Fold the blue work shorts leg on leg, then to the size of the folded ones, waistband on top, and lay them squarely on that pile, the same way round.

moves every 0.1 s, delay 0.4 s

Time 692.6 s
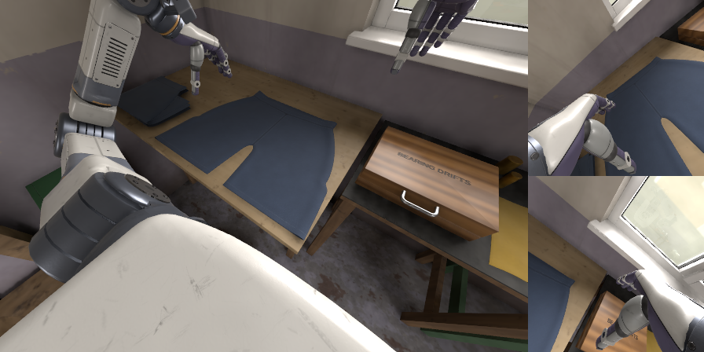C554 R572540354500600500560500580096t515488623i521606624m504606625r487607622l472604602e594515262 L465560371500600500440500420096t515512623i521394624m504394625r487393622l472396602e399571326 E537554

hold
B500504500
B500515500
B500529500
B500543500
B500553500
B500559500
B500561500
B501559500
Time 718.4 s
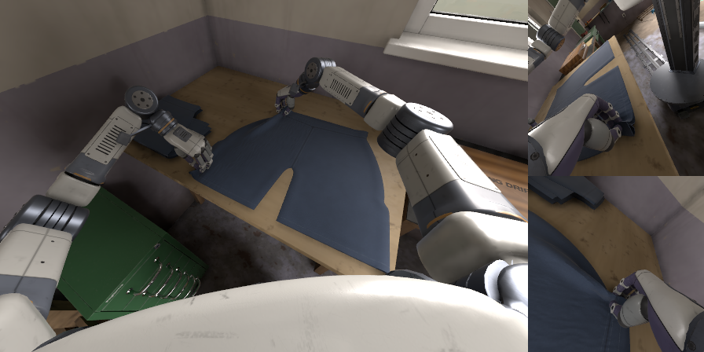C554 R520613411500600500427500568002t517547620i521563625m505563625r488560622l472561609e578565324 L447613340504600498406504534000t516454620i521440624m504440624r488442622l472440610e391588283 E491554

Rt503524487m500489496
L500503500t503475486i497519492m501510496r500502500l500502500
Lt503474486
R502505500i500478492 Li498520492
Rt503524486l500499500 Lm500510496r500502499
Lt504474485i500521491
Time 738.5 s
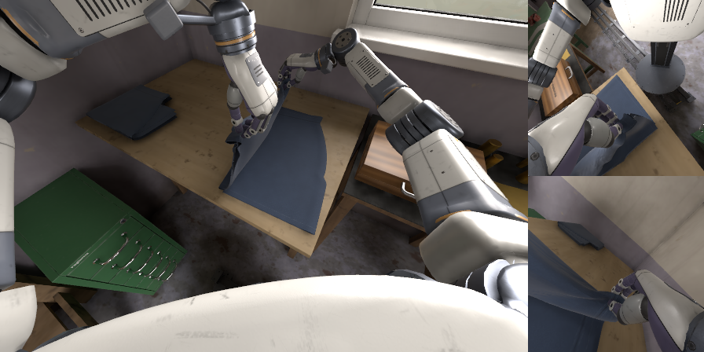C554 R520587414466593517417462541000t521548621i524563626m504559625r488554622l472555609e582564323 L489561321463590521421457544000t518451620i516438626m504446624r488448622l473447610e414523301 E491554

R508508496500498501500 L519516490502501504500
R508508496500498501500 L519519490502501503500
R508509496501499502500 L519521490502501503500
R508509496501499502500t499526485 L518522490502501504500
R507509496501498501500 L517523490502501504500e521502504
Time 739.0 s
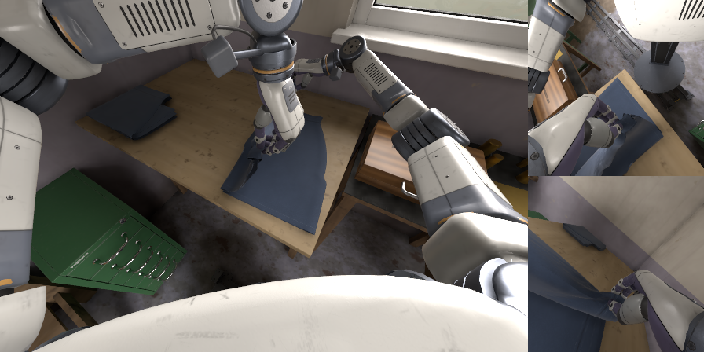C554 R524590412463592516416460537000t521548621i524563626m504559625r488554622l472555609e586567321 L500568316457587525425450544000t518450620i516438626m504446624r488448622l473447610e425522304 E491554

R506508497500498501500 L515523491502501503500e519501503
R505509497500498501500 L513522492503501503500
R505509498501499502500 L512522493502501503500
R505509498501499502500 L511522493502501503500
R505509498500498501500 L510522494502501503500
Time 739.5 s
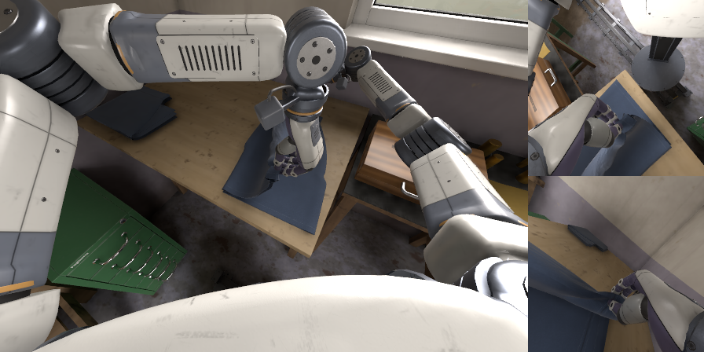C554 R528595409461590516416457534000t521548621i524564627m504559625r488554622l472555609e588571318 L509580311452583529430444543000t518450620i516438626m504446624r488448622l473447610e436524307 E491554

R504508498500498501500 L508521495e514515504
R503509498 L507521495502500502500e512522505
R503509499500499501500 L507520496502500502500e512525505
R502508499501498501500 L507520496502501502500e512524504
R502506499 L505518497501501502500e510520503
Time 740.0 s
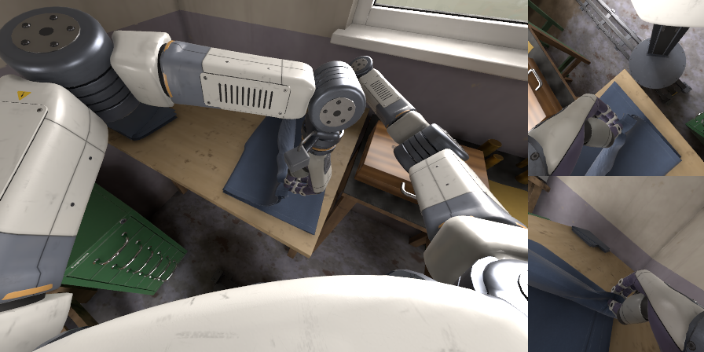C554 R531600408458589516417455532000t521548621i524564627m504559625r488554622l472555609e589574317 L514591308448579532434438542000t518450620i516438626m504446624r488448622l473447610e444528308 E491554

R502507499500499500500 L504517497501501502500e510519502
R502506499500499500500 L504515497501500502500e507520502
R501507499500499501500 L503514497501500502500e507517501
L502509499e505508500
Le501503500
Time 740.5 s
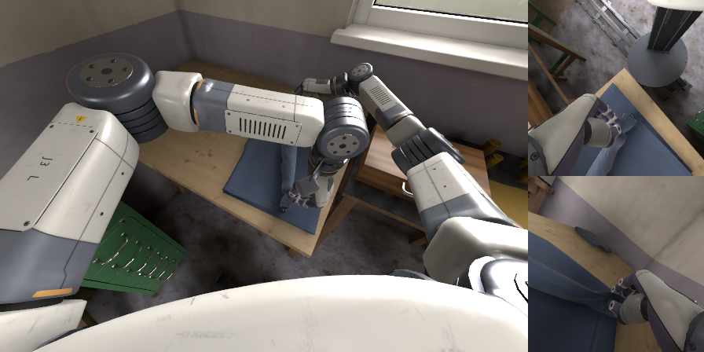C554 R532604408456589515416454530000t521548621i524564627m504559625r488554622l472555609e589576317 L517601306445576535436435541000t518450620i516438626m504446624r488448622l473447610e450540310 E491554

hold
hold
hold
hold
hold
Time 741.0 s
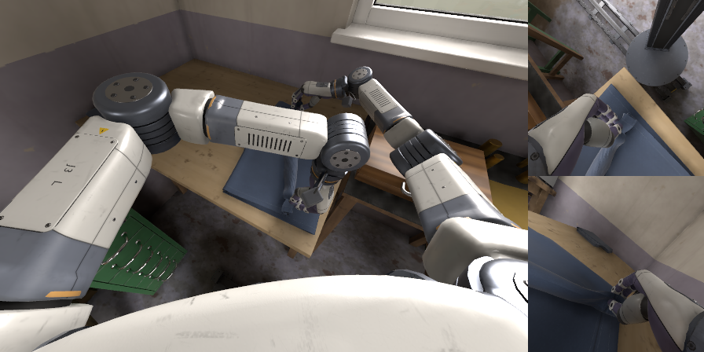C554 R532605407455588515417453529000t521548621i524564627m504559625r488554622l472555609e588576317 L518605306444575536437433541000t518450620i516438626m504446624r488448622l473447610e452545311 E491554

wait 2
R501500500t498523487i495477490m500490495l500501500 L500500499t501478488i503524491m501506497r500499500l500499500
R501500499t496508496i496486495m500496498r500504500l500505500 L501500499t499493496i503517494m501501499r500495500l499495500
R502500499t495487502i498497498m500504499r500509500l501508500 L502500499t497514503i504502499m500491501r500492499l500491500
Rt496482504i501499499m501504500r500509500l500508500 L502500499t497517504i505501499m500492501r500492500
R502500499t496476503i500506499m501509500r500511500l501509500 L502500499t496525503i504492499m500485501r500489500l500489500
Rt497482502i500506500m501506500r500506500l500507500 Lt498514502i502494500m500494501r500493500l500494500
R502500499t499489500i500508500m500508500r500508500l500509500 L501500499t500511500i501491500m500491500r500490500l500491500
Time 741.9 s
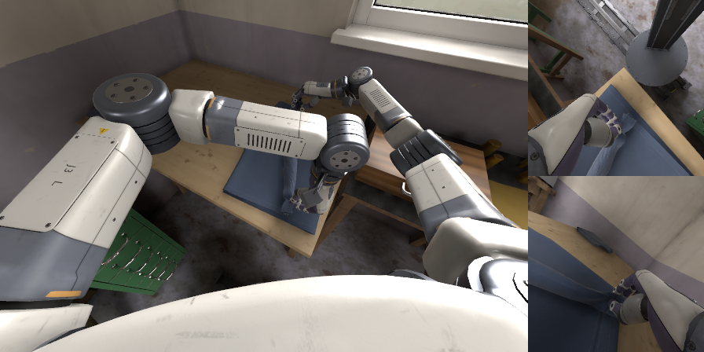C554 R532606407455588515417453529000t519547621i521564626m503560625r488556622l472558609e589577316 L518605305444575536437433541000t519451621i517438626m504446624r488446622l472444609e452545311 E491554

Rt500497500 L502500499t500504500m500496500l500494500
R502500499t501498500i500506500m500506500r500507500l500507500 L502500499t500506500i500493500m500493500r500492500l500491500
Rt501496500i500506500m500505500r500506500l500506500 L502500499
R502500499i500505500m500505500r500505500l500505500 Lt500506500i500494500m500494500r500494500l500494500
R502500499t500495500i500505500m500505500r500505500l500505500 L502500499r500495500l500496500
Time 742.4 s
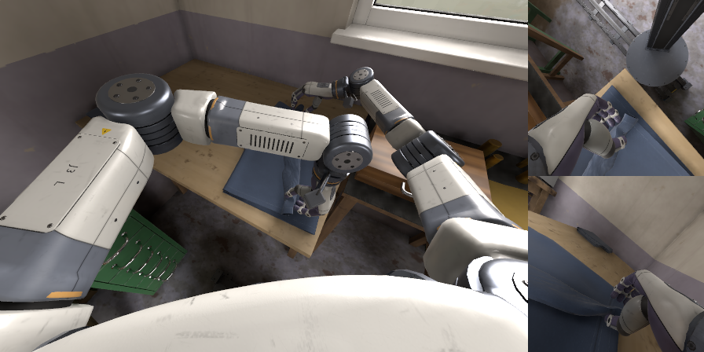C554 R533606407455588515417453529034t514521624i521570625m504570625r488570622l472572609e589577316 L519605305444575536438433541030t515476624i521431625m504431625r488431622l472430610e453545310 E491554

R504499498 L504499498500500499500t500505500i500495500m500496500r500495500l500496500
R506499496500500499500 L507499496
R508499495 L508499495499500499500
R509498494 L509498494499499498500
R510496494500500499500 L510496494499499498500
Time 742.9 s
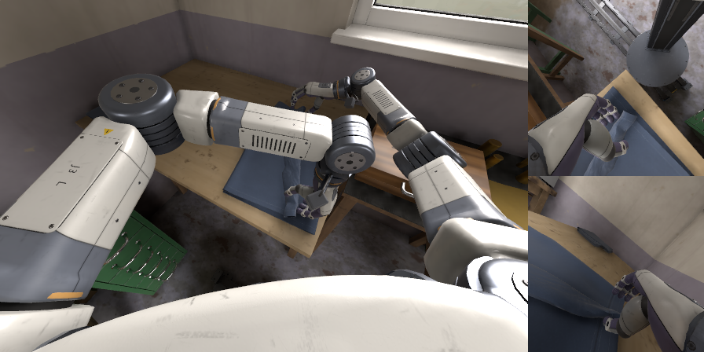C554 R534606406455588515417453529046t515517624i521577625m504577625r488577622l472580609e590577316 L520605304444575536438433541044t515483624i521424625m504423625r488423622l472421610e454545310 E491554

R510495494 L510495494499500498500
R512493494500501499500 L510493494499500497500
R511492494 L510492495499500497500
R510491494499500499500 L508491496498500497500
R509490494499500499500e511492496 L507491496498499497500
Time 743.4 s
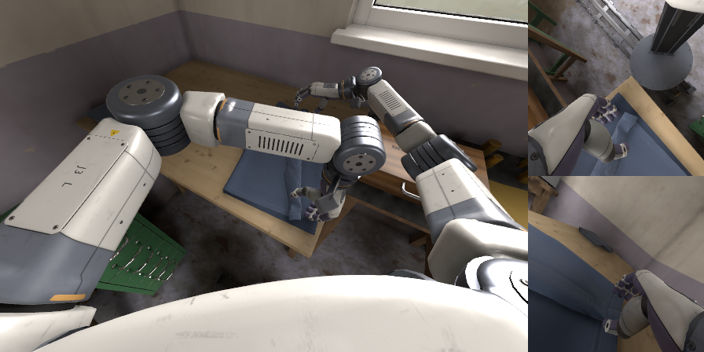C554 R538604404457589515416454529049t515515624i521579625m504579625r488579622l472582609e595577313 L524604302445577534435436541050t514486624i521421625m504421625r488420621l472419610e457545310 E491554

R508489495499502498500 L504490498497498496500
R506488495499503498500 L503488499497498494500
R505486495499504497500 L501485500496498491500e484492502
R504483495499504496500 L500483501494497490500e481484501
R503481494498505496500 L500481501494496489500e479484501
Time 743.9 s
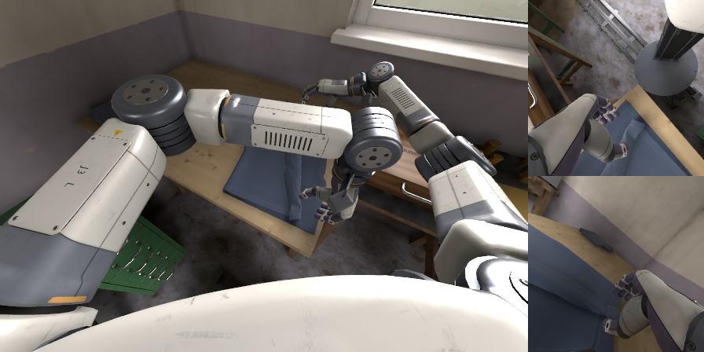C554 R544599400459590515415456530050t515515624i521579625m504579625r488579622l472582609e602574310 L529599299450581531431441542050t514486624i521421625m504421625r488420621l472419610e458545310 E491554

R502480493498505497500 L501479501494496489500e480484500
R501480493498505497500 L500478502495497490500e480483499
R500480493498504497500 L500479502495497491500e482484498
R499480493499504497500 L500479502495497491500e483483497
R499480494499504497500 L500480501495497492500e485482496
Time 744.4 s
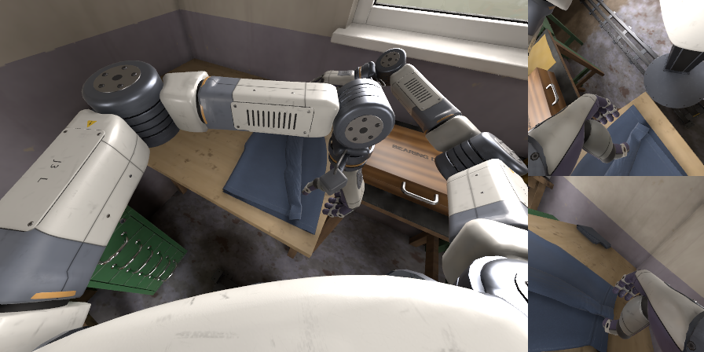C554 R547592397466593515416462538050t515515624i521579625m504579625r488579622l472582609e608569306 L531591299463590521420457543050t514486624i521421625m504421625r488420621l472419610e449538310 E491554

R499483495499503498500 L500483501496498493500e487484496
R499486496499502498500 L500485502497498495500e489485496
R499492498 L500491502498499497500e494490497
hold
hold
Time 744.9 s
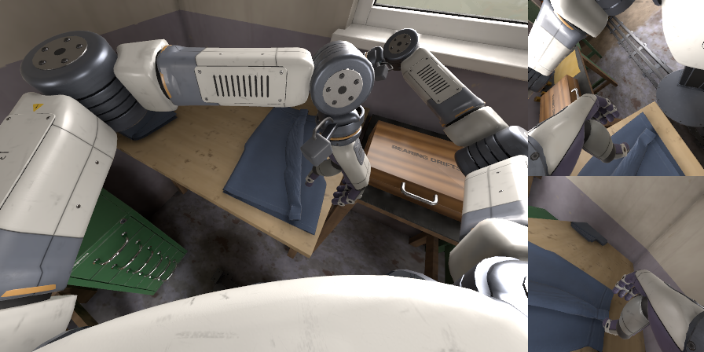C554 R547581394472595516417468545050t515515624i521579625m504579625r488579622l472582609e611563305 L531580299477597511413475542050t514486624i521421625m504421625r488420621l472419610e440529309 E491554

hold
R497502499499500499500t500498500i500502500m500502500r500502500l500502500 L497503504500499499500t501501500i500499500m500498500r500499500l500498499
R494505498499499498500t500495500i500505500m500505500r500505500l500505500 L495506507499499497500t501502500i500498500m500497500r500498500l500497499
R492507498499498497500 L492508511498499496500t500502500
R492509498498498496500t500495500i500505500m500504500r500505500l500504500 L492508512498498495500t500503500i500497500m500498500r500497500l500497500
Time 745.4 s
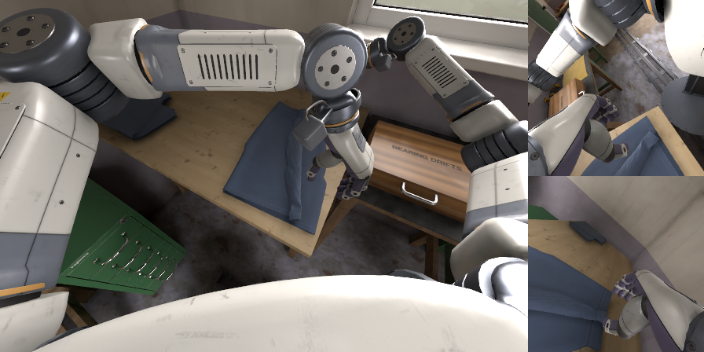C554 R547578393473595515417469547050t515515624i521579625m504579625r488579622l472582609e612562305 L531577299481598509411479541050t514486624i521421625m504421625r488420621l472419610e439527308 E491554

R491509497498498496500t500496500i500504500m500504500r500504500l500503500 L492508513498498495500r500498500
R490510496498498495500t500495500i500505500m500505500r500505500l500504500 L491510513498498495500t500503500i500497500m500497500r500497500
R490510497498498495500t500496500i500504500r500504500 L491510514498498495500l500499500
R490511497497498495500t500495500i500505500m500505500r500505500l500503499 L491511515498498494500t500502500i500498500m500497500r500498500l500498500
R490512497497497495500t500495500i500504500m500504500r500504500l500504498 L491512515498497493500e481515498
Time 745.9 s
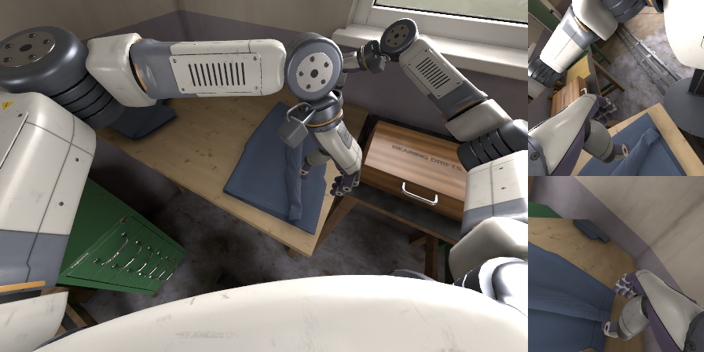C554 R544581392478597512415475545061t515509624i521585625m504585625r488585622l472588609e610562307 L528580304487599506409486539055t515488625i521418625m504418625r488417621l472415609e432533309 E491554

R490512497497497495500t500495500i500505500m500505500r500504500l500506498 L491512514498497493500t500502500i500498500m500498500r500498500l501498500
R491512497497497494500t500496500i500504500m500504500r500504500l500505498 L491512513498497494500t500502500r500498500
R492513497497497494500t500495500i500505500m500505500r500505500l500506497 L492512512497497493500t500503500i500497500m501498500r500497500l500498500
R492513498497497494500t500496500i500504500m500504500r500504500l500505498 L493513511497498493500
R493513498497497494500t500495500i500505500m500505500r500505500l500505498 L494513510497498493500t500503500i500497500m500497500r500497500l500498500
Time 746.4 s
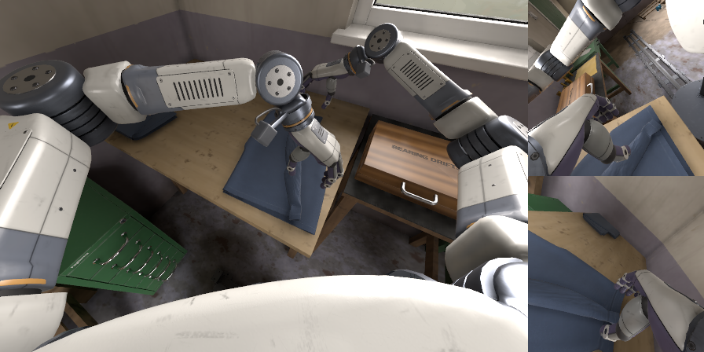C554 R539587390486599507411484542075t515502624i521592625m504592625r488592622l472592608e606562310 L524586311498600502407497535061t515491625i521415625m503415625r487415621l472412609e422541308 E491554

R493513498498497494500t500496500m500504500r500504500l499505498 L495513508497497493500
R495513498498497494500t501495499i500504500m500505500r500505500l499505498 L495513507498497493500r500499500
R496513499498498495500i500503500m500504500r500504500 L496513505498498494500
R497513499498498497500t500495499i500504499m500505500r500505500l500504498 L497513504499498496500
R498513499499498498500m500504500e497499502 L498513503499499497500
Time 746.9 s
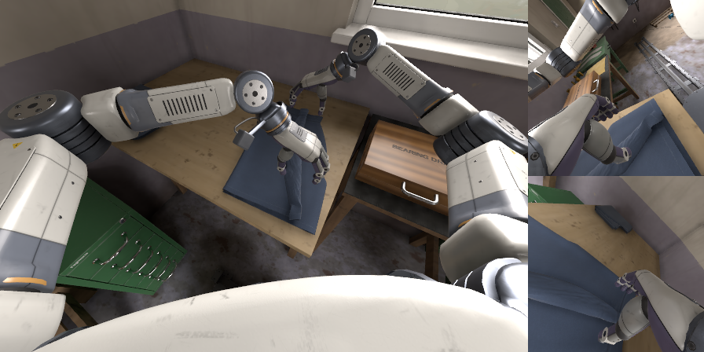C554 R535593389496600502408495538088t515495624i521599625m504598625r487599622l473598606e602562313 L521592316509600497406510532067t515494625i521412625m504412625r487411621l472409609e416550307 E491554

R498512499499498498500e497501501 L498513503499499497500
R498511499499499498500e496503502 L498512502499499497500
R498512499499499498500i500503499e496504502 L498511502500499498500
R499511500500499498500e497502502 L499510502500499498500
R499510500500499498500 L499510502499499498500
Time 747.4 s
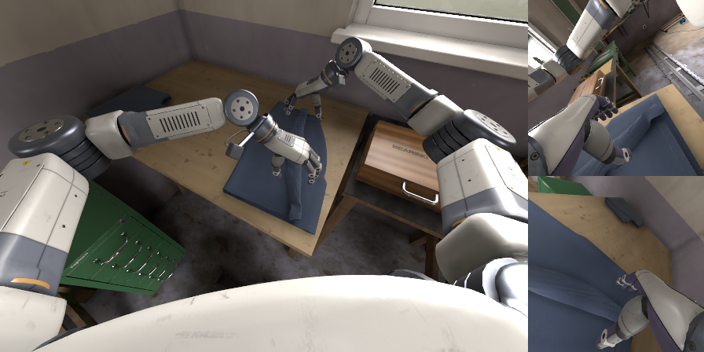C554 R533601388504600499406504534096t515488623i521603625m504606625r487606622l472604602e598563315 L519600319520598494406520527070t515496625i521411625m504411625r487410621l473410609e411561304 E491554

R499509499499499498500 L499510501499499498500
R499508500499499498500 L499509501499499498500
R499508500 L500507500500500498500
R500507500500499499500 L500506500500500498500
hold
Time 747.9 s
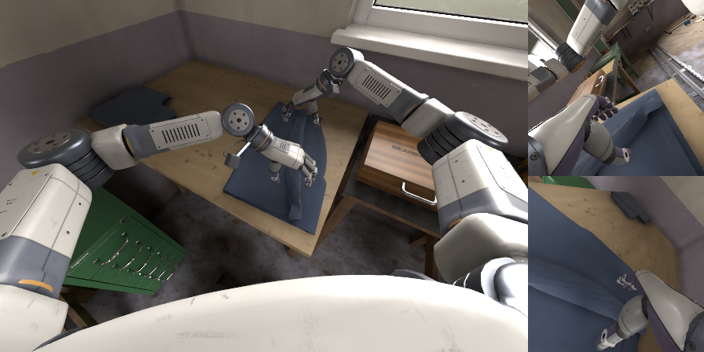C554 R533607388508600497406508532096t515488623i521606624m504606625r487607622l472604602e596565316 L519606320524597493406525525070t515496625i521411625m504411625r487410621l473410609e409567303 E491554

L500501500
hold
hold
R501500500 L501500500
R504501499 L504501499
